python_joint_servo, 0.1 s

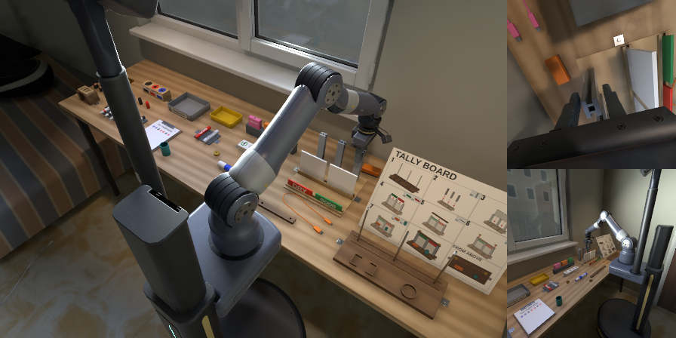R joints 13 58 60 0 61 -103, 620 -133 913, 0 0 -100, -100 1 0, 38. Torso joints 554. Base. Camera -342 -417 1792, 54 45 -71, 61 -79 -4
arm.servo_j([0.233, 1.021, 1.054, -0.003, 1.066, -1.795])
arm.gripper.move(0.038)
torso.move(0.554)
base.move(0.000, 0.000, 0.000)

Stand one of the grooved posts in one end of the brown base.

arm.servo_j([0.233, 1.021, 1.053, -0.003, 1.068, -1.795])
arm.gripper.move(0.000)
